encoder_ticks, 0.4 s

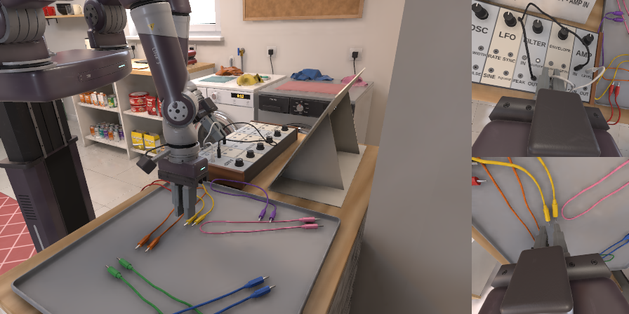R joints 13 64 9 94 -24 15 -61, 447 -299 907, -3 -10 -99, 95 -32 0, 15. L joints -20 47 37 105 0 -50 0, 454 45 950, 62 -22 -75, -34 -94 0, 10. Torso joints 879. Base. Camera 655 -825 1286, -16 89 -42, 99 16 -3
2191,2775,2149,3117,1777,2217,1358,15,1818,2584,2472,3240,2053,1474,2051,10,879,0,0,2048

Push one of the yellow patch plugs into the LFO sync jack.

2205,2822,2157,3075,1753,2204,1364,15,1817,2589,2476,3238,2053,1468,2051,0,880,0,0,2048
